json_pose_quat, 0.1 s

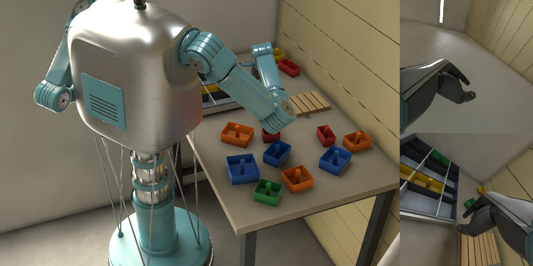R 445 -194 124, 0 1 -100, 88 48 0, 11, tips 15 29 124, 16 66 126, 6 44 74. L 305 269 291, 99 -1 -10, -10 0 -99, 11, tips 15 -29 124, 15 -65 125, 6 -44 74. Base. Camera -899 -946 1107, 62 48 -62, 59 -81 -3
{"right": {"position": [0.445, -0.194, 0.124], "rotation": [0.001, -0.510, -0.860, -0.003], "gripper": 0.011, "thumb": [0.015, 0.029, 0.124], "index": [0.016, 0.066, 0.126], "middle": [0.006, 0.044, 0.074]}, "left": {"position": [0.305, 0.269, 0.291], "rotation": [0.470, -0.524, 0.527, -0.477], "gripper": 0.011, "thumb": [0.015, -0.029, 0.124], "index": [0.015, -0.065, 0.125], "middle": [0.006, -0.044, 0.074]}, "base": [0.000, 0.000, 0.000]}

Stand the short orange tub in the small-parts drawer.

{"right": {"position": [0.447, -0.249, 0.124], "rotation": [0.001, -0.565, -0.825, -0.003], "thumb": [0.016, 0.028, 0.124], "index": [0.015, 0.066, 0.126]}}
